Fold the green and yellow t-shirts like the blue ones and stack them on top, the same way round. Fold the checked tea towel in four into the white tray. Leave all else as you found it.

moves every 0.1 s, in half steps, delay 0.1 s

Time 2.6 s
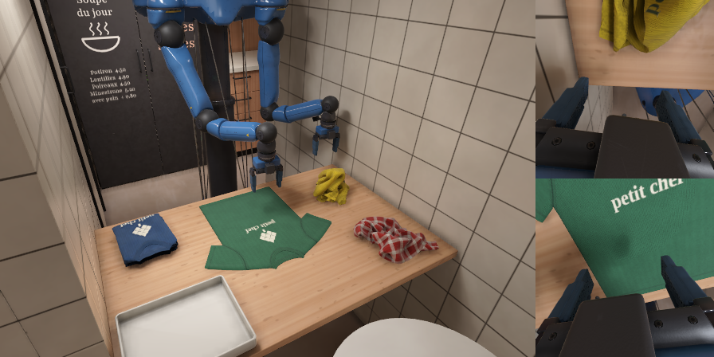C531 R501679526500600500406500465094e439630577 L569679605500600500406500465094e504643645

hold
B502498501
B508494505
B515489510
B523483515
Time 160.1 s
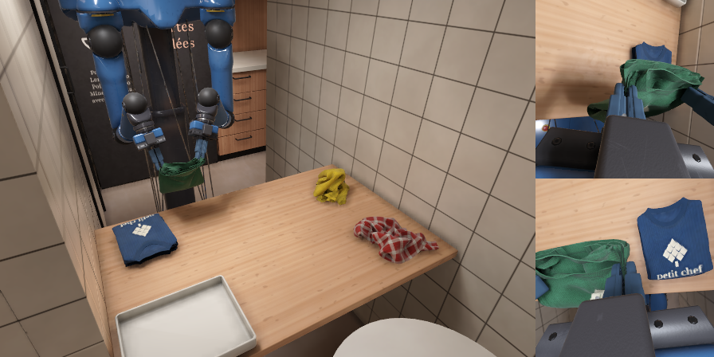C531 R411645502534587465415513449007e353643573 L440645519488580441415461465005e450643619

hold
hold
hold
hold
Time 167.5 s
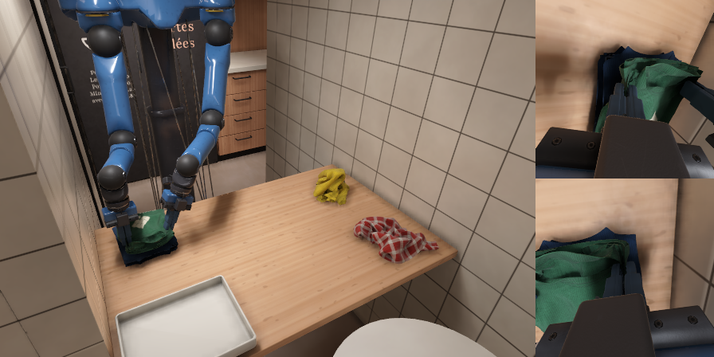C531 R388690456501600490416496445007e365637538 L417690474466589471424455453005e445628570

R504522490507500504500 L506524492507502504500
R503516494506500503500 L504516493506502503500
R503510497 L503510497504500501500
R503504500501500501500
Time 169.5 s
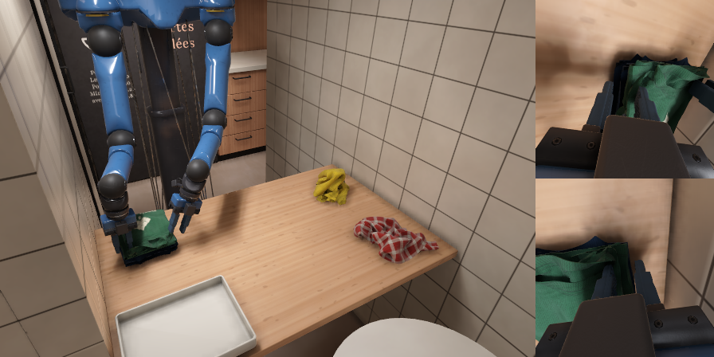C531 R386691452495600493417492445028e366635533 L423692476463590475425456451032e448628570

R497488500499500501500 L514492509
R499482499 L514486509
R501476501 L514480509
R501468504 L514472512
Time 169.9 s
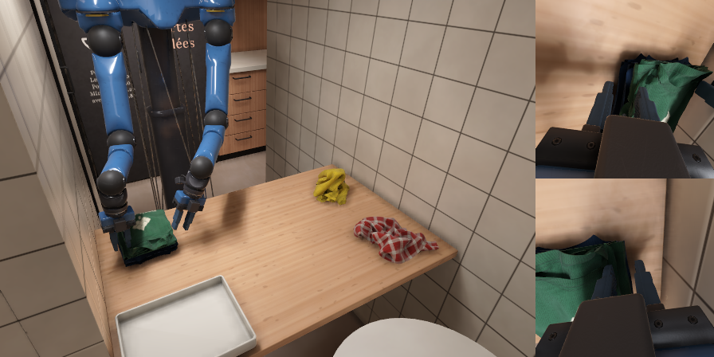C531 R385688452495600492417491445028e366635533 L427689478463590475425456451032e449629572

R503460506497500500500 L515466513
R504456507496500499500 L520464515
R505458509 L524468519
R508460511497500497500 L533470529501502496500
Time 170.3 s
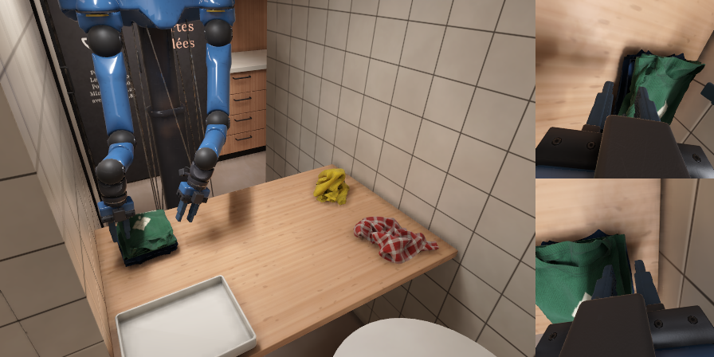C531 R386679454495599490417491446028e366636534 L431681481463590475425456451032e451631576

R508462517 L544474540502502493500
R511466531496502499500 L558476552502500490500
R513466543494502497500 L567478561502500484500
R516466554494502494500 L571478568502502482500
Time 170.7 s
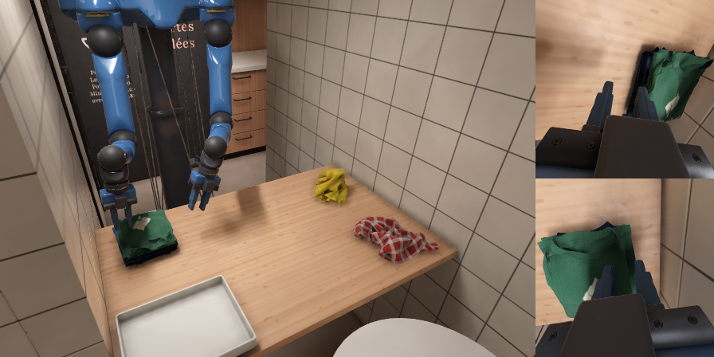C531 R389671460497599487416491447028e366638539 L443676492471593476421462452032e453636584

R516468560494504494500 L574478571502502482500
R516470563493504493500 L575480569503502480500
R514472564492502491500 L574484568503502480500
R516474565492502491500 L575484567503502480500
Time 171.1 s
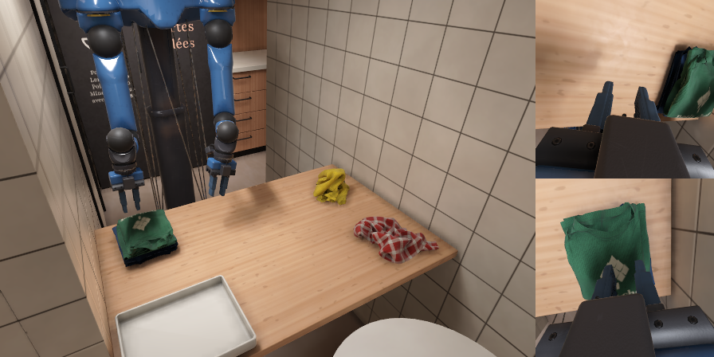C531 R392664474502598481414492449028e363641551 L460671507484596477416474452032e455639595

R517474567490504493500 L575484567505502479500
R516476563490504493500 L569486564503502480500
R513480554493502493500 L558488555503500483500
R509486541497502494500 L542492540502500487500
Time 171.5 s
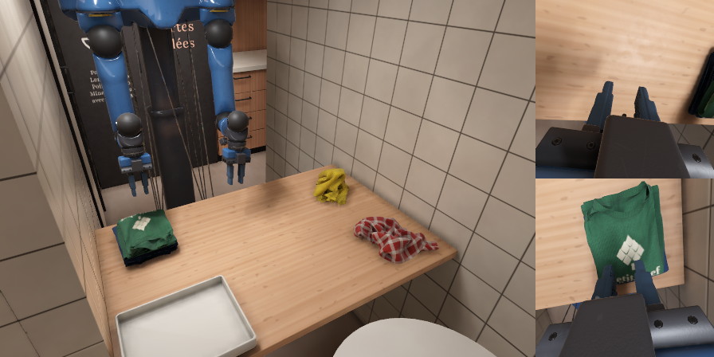C531 R396658487507596474413493452028e359643563 L475668521497598479413487453032e455641603

R505492526 L528496523500500492500
R504498510500500497500 L515500510501500496500
R501500501 L504500501
R499500499500500500500
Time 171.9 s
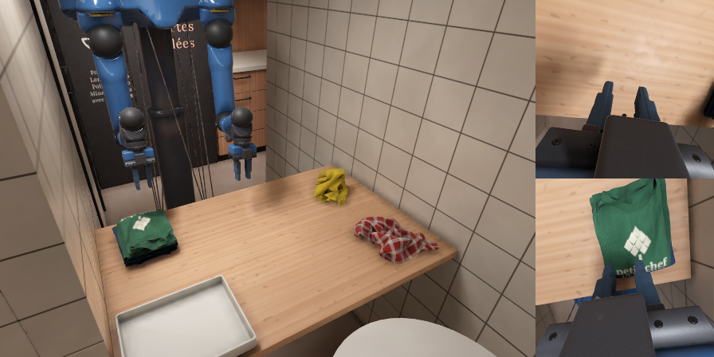C531 R397657491509596473412495452028e357643566 L478667524500598480412491453032e455642606

hold
hold
B501505500
B503515500
B505526499
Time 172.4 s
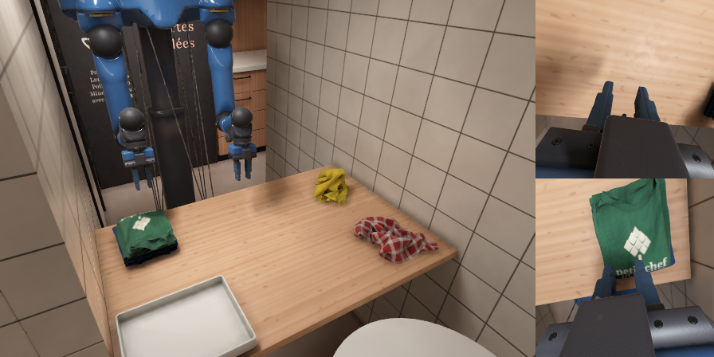C531 R397658491509596473412495452028e360643566 L479667524501598480412491453032e458642606

B508535499
B510544499
R508498503 B511552500
B512557499
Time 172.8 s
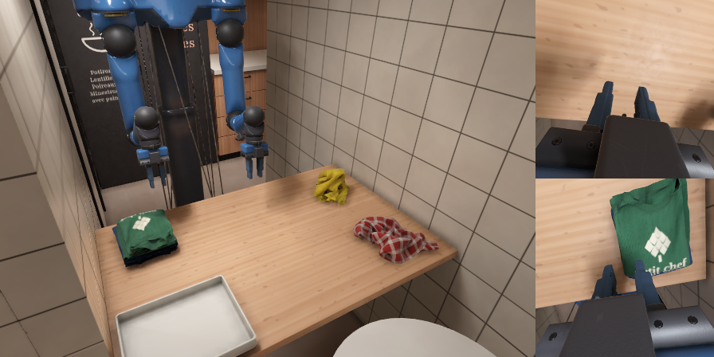C531 R414657496509596473412495452028e378643572 L496667529501598480412491453032e476642612

B513560499
B514563499
B514564499
B514563499
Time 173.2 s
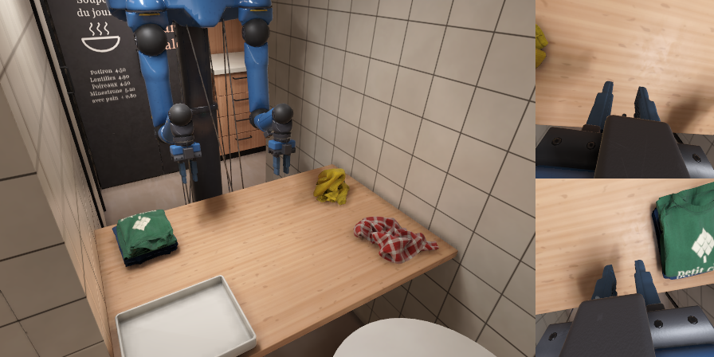C531 R440657504509596473412495453028e406643580 L522667537501598480412491453032e503642619

B513561499
B512557499
B511551499
B509543499
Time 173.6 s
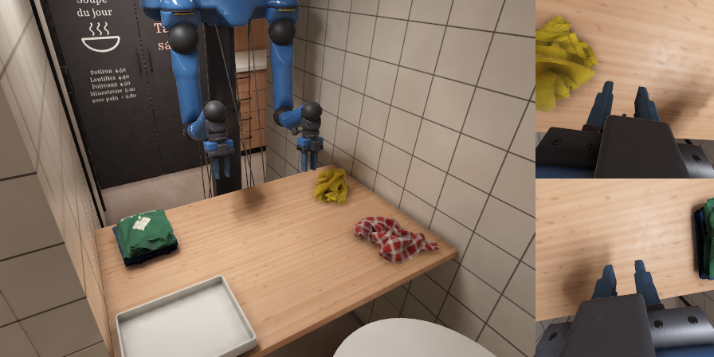C531 R467657512508596473412494453028e430643587 L549668544500598480412490454032e528642627

B507534499
B505525500
B504515500
hold
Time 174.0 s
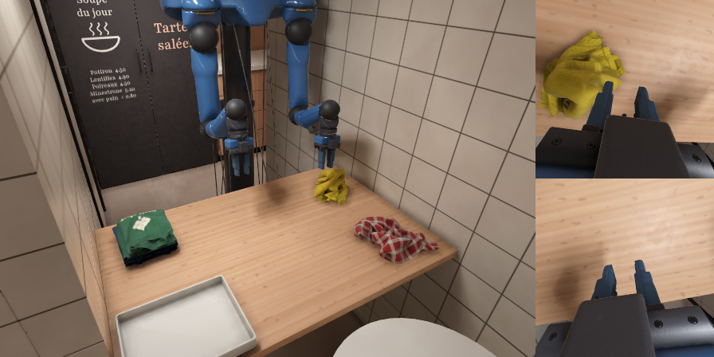C531 R480657516508596473412494453028e442643591 L563668548500598480412490454032e540642630

hold
hold
hold
hold
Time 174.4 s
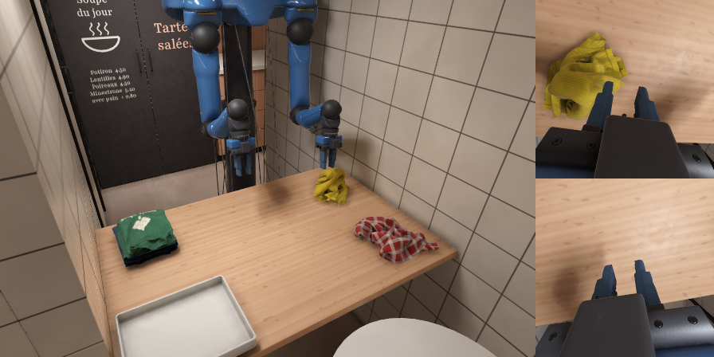C531 R480658515509596473412495453028e442643591 L562667548500598480412491454032e540642630

hold
hold
hold
hold
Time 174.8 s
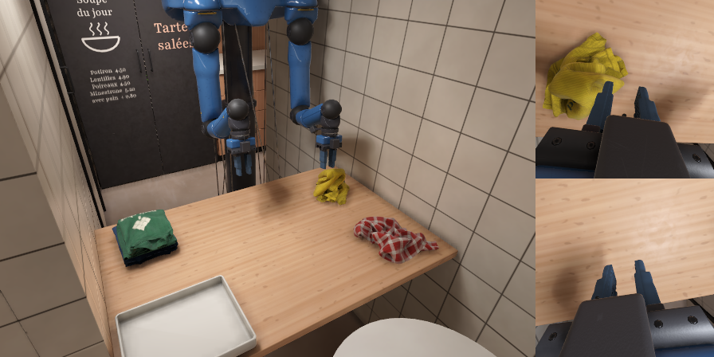C531 R481657516508596473412495453028e442643591 L563667548500598480412491454032e540642630

R500500500500500500503 L499498501500500500497
R508502503500498500500 L503500509500496500500
R520502506500496500500 L508502520501492499497
R535506511500494500500 L513502534503486497500
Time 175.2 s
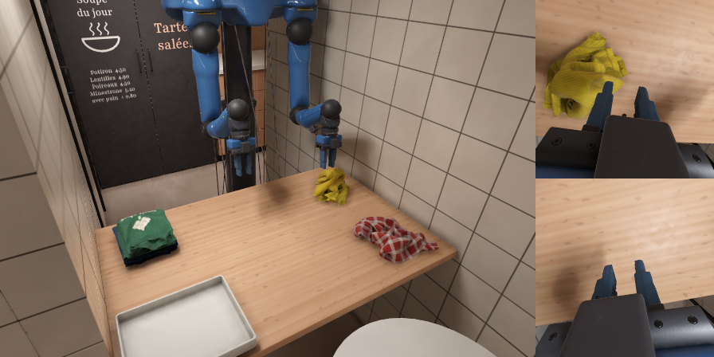C531 R481658516509596473412495452031e442643590 L563667549501598480413491452029e540642631

R549510514503492500500 L520502547501482496500
R563512520503488500500 L524504560501476496500
R575514523503486500500 L527506568503472494500
R584518527503486500500 L528508573504470496500
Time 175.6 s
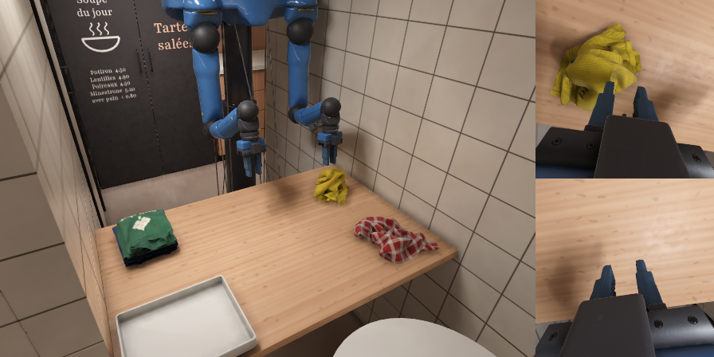C531 R494660519510596475416495446031e445643588 L567668561507598482421494439029e537643641

R591520526503484500500 L530508574504470496500
R593522527503484500500 L530508571503470494500
R594522529504484499500 L530508566503470494500
R594522529504484499500 L527510563504474496500
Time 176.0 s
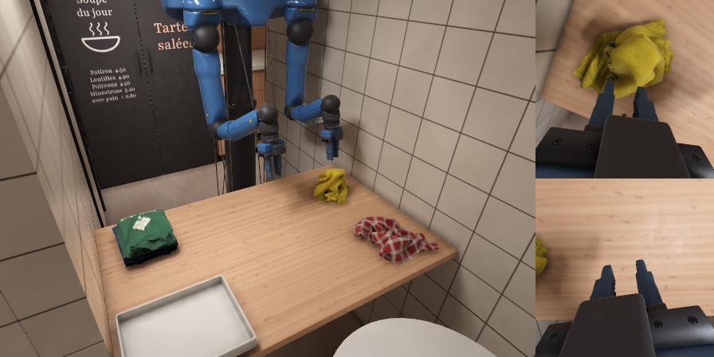C531 R514665525512597479423496436031e452642584 L574670577514598487437498422029e532643651

R594524526503484497500 L524510557504476496500
R593524527501482499500 L522510546501480496500
R594526529503482500500 L518510539501482496500
R593528527504484499500 L515514530500486497500
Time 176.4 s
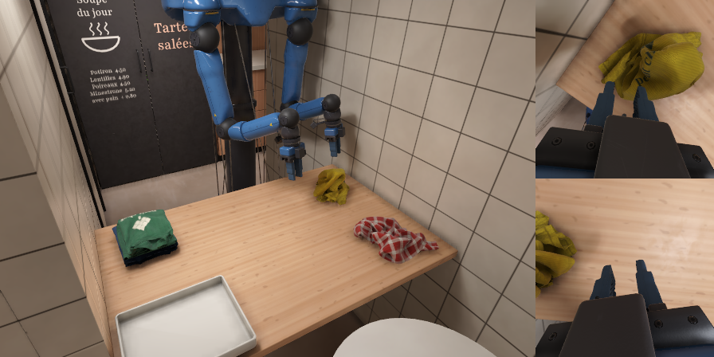C531 R535670531515597482432497427031e463639580 L579672588518598491452501412029e527642657

R591528526504486499500 L514518520499490499500
R587530527503486500500 L512528516499492499500
R582532527501486499500 L511538514499492499500
R570532521501488499500 L508546511497492497500
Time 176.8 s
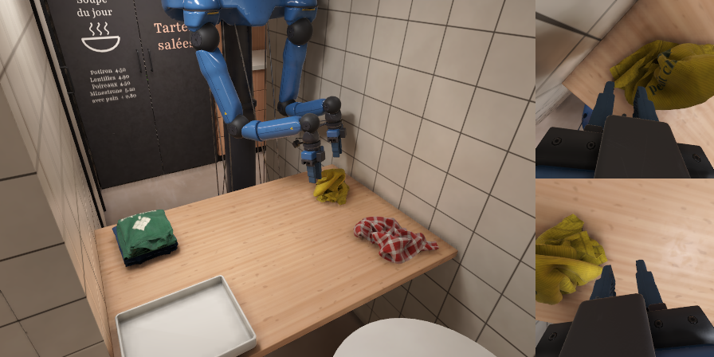C531 R555677538516598486440499420031e475635578 L582678593520598492459501409029e524641660

R558532517501492499500 L507552510497494497500
R541532514501496499500 L505552509499496499500
R528532512501498499500 L503548506499496499500
R518538507 L500546503499498499500
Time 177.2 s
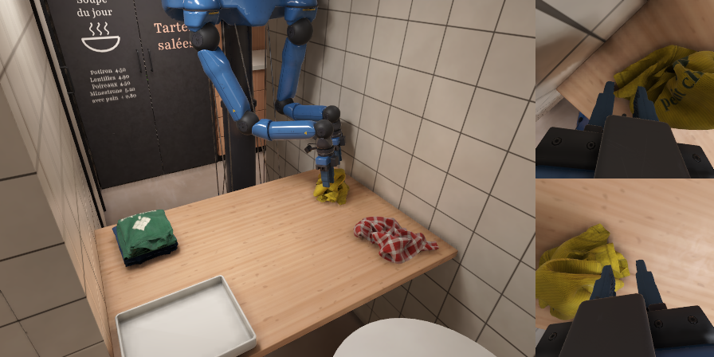C531 R566685541517598488445500417031e482631577 L584689595522597492463500407029e522641662

R514544506 L501544501
R511548506 L500542500
R511550506 L500542500
R510550504 L500540500
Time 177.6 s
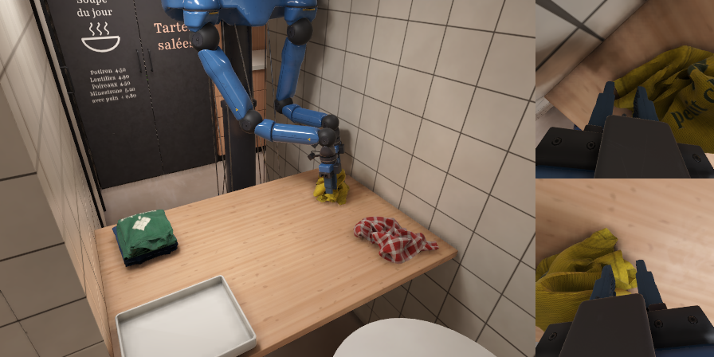C531 R569695543517598489445500417031e485630577 L584699595522597491464500407029e521640663

R508542503 L500534500
R506532503 L500524500
R503520503 L500516500
R501508501500500500497
